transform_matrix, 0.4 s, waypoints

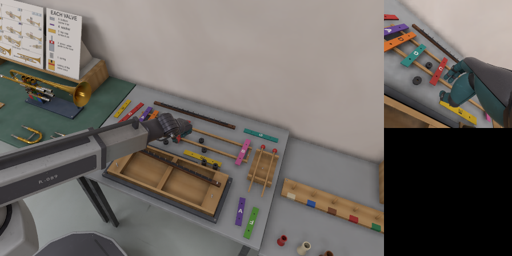R 726 -44 78, -1 0 -100, 95 31 -1, 30, tips 15 25 122, 23 70 123, 6 70 123, -9 31 78, -19 32 71. Base. Camera 228 -579 1000, 48 44 -76, 68 -73 1
matrix: -0.308 0.951 -0.007 0.726 0.951 0.308 0.002 -0.044 0.004 -0.006 -1.000 0.078; gripper: 0.030; thumb: 0.015 0.025 0.122; index: 0.023 0.070 0.123; middle: 0.006 0.070 0.123; ring: -0.009 0.031 0.078; little: -0.019 0.032 0.071
base: 0.000 0.000 0.000

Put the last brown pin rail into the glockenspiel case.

matrix: -0.330 0.944 -0.003 0.875 0.944 0.330 0.003 0.025 0.004 -0.002 -1.000 0.051; little: -0.018 0.032 0.071
